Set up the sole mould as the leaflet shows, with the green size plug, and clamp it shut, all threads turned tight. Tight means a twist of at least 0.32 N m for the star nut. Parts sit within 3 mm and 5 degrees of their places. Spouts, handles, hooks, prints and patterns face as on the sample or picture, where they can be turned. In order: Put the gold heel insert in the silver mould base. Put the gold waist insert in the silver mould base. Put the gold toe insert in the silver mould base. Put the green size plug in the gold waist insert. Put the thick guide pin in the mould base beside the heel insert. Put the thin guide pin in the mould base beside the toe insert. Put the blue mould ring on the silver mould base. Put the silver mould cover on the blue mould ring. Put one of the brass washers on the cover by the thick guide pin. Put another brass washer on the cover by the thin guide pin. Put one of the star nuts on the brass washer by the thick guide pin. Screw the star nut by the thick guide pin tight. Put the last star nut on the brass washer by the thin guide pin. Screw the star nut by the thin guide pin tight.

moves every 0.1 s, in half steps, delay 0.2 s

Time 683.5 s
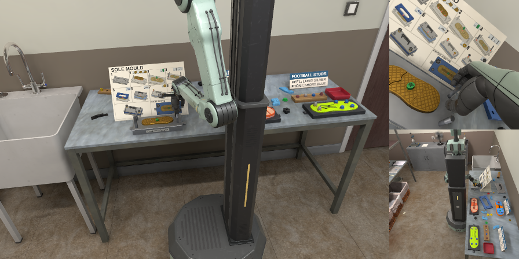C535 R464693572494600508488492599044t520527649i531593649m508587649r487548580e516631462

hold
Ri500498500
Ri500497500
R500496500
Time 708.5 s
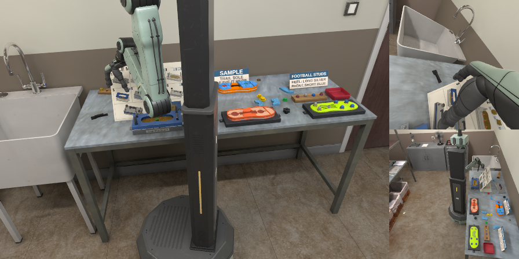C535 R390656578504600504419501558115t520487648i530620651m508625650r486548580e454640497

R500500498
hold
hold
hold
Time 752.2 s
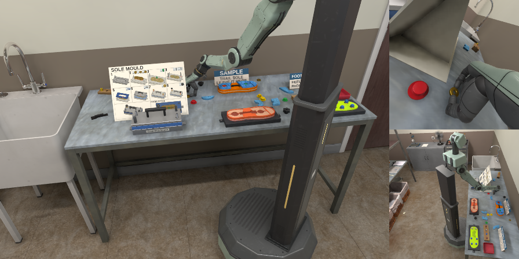C535 R477710645498600500400498505010t523535628i524576630m508552580r487549572e548622578

R494456499501500502500
R488432496503498501500
R480414491503496501500i501494497m500501499r500501498
R472402489503496501500
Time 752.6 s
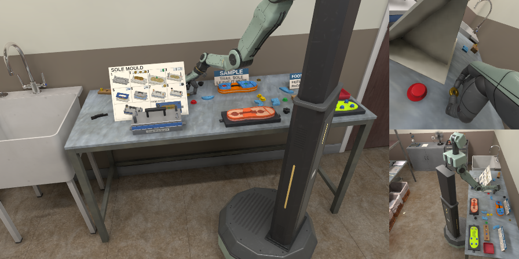C535 R477704644498600500400498505011t522535628i524576631m508553577r487550569e549624575

R467398490503494501500
R466396491502494499500
R465396489502494499500
R465396489503494501500
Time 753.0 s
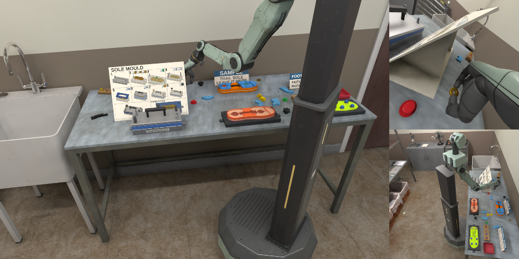C535 R471682642497600503400497501011t522535628i524576630m508554576r487551567e548625572

R464396488503494501500
R463398483503494501500
R459400481503494501500
R453408471501494502500
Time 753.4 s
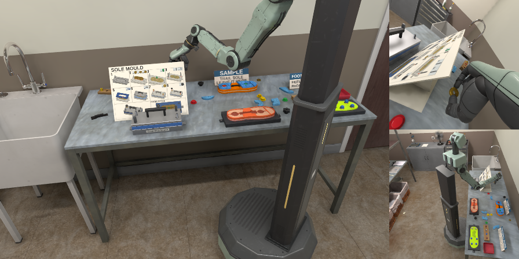C535 R463659640497600506400497497011t522535628i524576630m508554576r487551567e542622574

R446420456501494502500
R440440439500494500500
R435466428
R434496419497496499500
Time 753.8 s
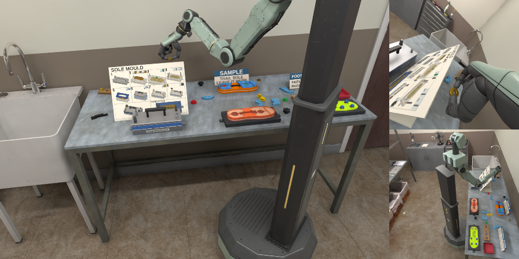C535 R452640632496600508400496493011t522535628i524576630m508554576r487551567e534618574

R439520416
R446540416497498499500
R452552417497498499500
R454558420497498499500
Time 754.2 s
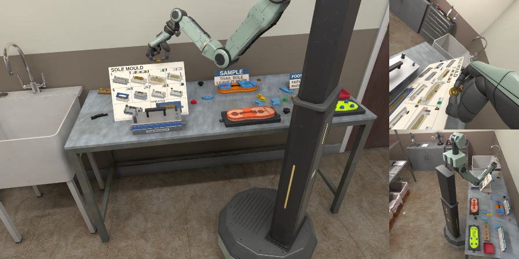C535 R438640614497600506400497490011t522535628i524576630m508554576r487551567e529620566

R455558422
R455560422496500500500
R455560422
R455562422497498502500
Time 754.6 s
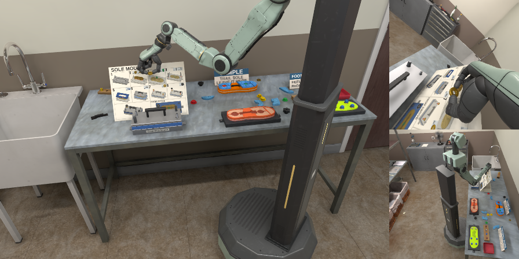C535 R428653596498600504401498489011t522535628i524576630m508554576r487551567e528623557

R455562422496498500500
R456560424
R458560430498500501500
R463558438498500501500
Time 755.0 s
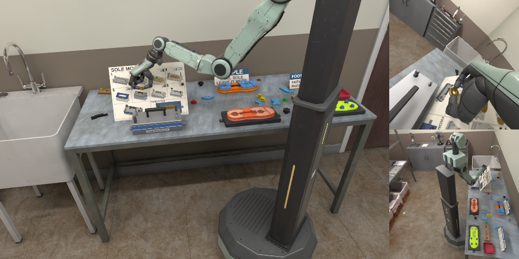C535 R418667578499600501401499489011t522535628i524576630m508554576r487551567e525623550

R474550455498500501500
R489542479
R498528497
hold
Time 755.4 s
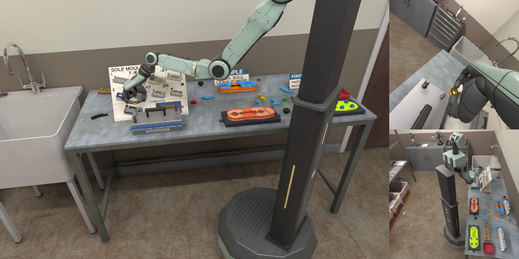C535 R411679566499600500401499488011t522535628i524576630m508554576r487551567e522622546

hold
R500500500
hold
R502504499499500498500
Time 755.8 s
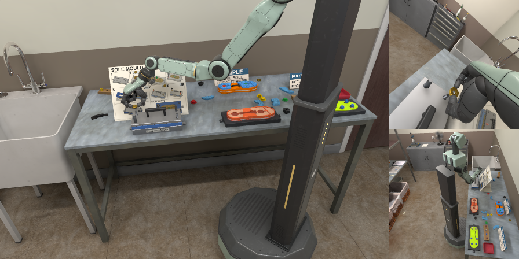C535 R411682566498600500401498489011t522535628i524576630m508554576r487551567e522622546

R501512497498500497500
R501518497498500497500
R499518498
R500516500
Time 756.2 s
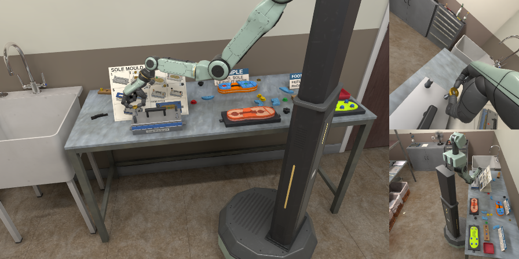C535 R411684566500600499401500489011t522535628i524576630m508554576r487551567e521622546

R500514500
R500514500
R500514500
R500516500
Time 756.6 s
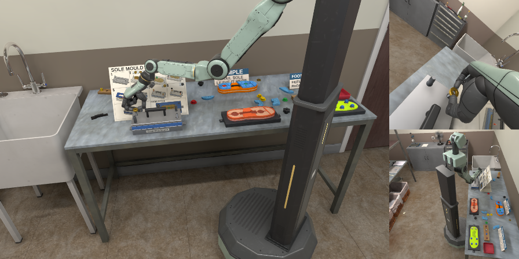C535 R411687566501600499401500489011t522535628i524576630m508554576r487551567e521621547

R500520500
R501520502
R501516502
R500510500
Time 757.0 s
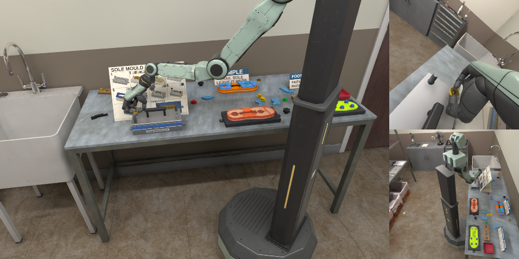C535 R411691566501600499401500489011t522535628i524576630m508554576r487551567e520621547

hold
hold
hold
hold
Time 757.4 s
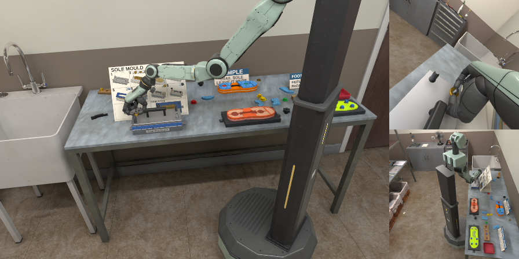C535 R411693566500600499401500489011t522535628i524576630m508554576r487551567e520621547

hold
hold
R502500499
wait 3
Rt500502500i500497499
Rt499500500i500499500
Rt500499500i500501500
